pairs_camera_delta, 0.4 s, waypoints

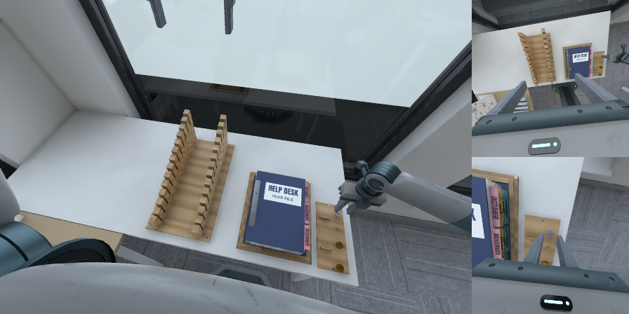R 423 208 781, 0 58 81, 98 16 -12, 35. L -82 -263 385, 0 58 81, 98 16 -12, 128. Base. Head 12 54. Camera 818, 0 -58 -82

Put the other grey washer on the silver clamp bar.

R: position x=-2 y=+23 z=+34 | L: rotation rx=+0.1 ry=+0.0 rz=+0.0 | base forward=+0 left=+0 turn_left=+0.0
